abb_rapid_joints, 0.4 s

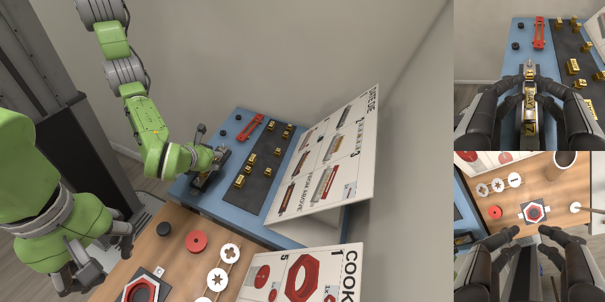R joints 4 -35 77 73 122 148 -139, 425 -211 192, 4 3 -100, -24 -97 -4, 30, tips 18 -23 147, 18 22 146, -18 22 146, -18 -23 147. L joints -34 -2 22 68 17 -149 -95, 406 167 61, 2 75 -66, 100 -2 0, 13, tips 18 13 147, 18 -15 146, -18 -15 146, -18 16 146. Torso joints 839. Base. Camera 645 -232 566, -29 63 -72, 90 44 2
T_ROB_R: MoveAbsJ [3.5,-35.5,77.3,73.3,122.1,147.7,-138.8], vmax, fine, tool0;
T_ROB_R: g_MoveTo 29.6;
T_ROB_R: Set_thumb [18.4,-23.2,147.1];
T_ROB_R: Set_index [18.4,22.4,146.5];
T_ROB_R: Set_middle [-18.4,22.4,146.5];
T_ROB_R: Set_ring [-18.4,-22.9,146.7];
T_ROB_L: MoveAbsJ [-34.4,-2.5,22.5,68.2,17.3,-148.6,-94.7], vmax, fine, tool0;
T_ROB_L: g_MoveTo 12.7;
T_ROB_L: Set_thumb [18.4,13.5,146.6];
T_ROB_L: Set_index [18.4,-15.2,146.4];
T_ROB_L: Set_middle [-18.4,-15.2,146.2];
T_ROB_L: Set_ring [-18.4,15.9,146.3];
Set_torso [839.2];
Set_base [0.0,0.0,0.0];

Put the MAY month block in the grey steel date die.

T_ROB_R: g_MoveTo 29.9;
T_ROB_R: Set_index [18.4,23.0,146.8];
T_ROB_R: Set_middle [-18.4,23.0,146.8];
T_ROB_R: Set_ring [-18.4,-23.1,147.0];
T_ROB_L: g_MoveTo 0.0;
T_ROB_L: Set_thumb [18.4,5.1,146.6];
T_ROB_L: Set_index [18.4,-7.8,146.4];
T_ROB_L: Set_middle [-18.4,-14.3,146.4];
T_ROB_L: Set_ring [-18.4,16.4,146.5];
Set_base [0.2,-0.1,0.0];
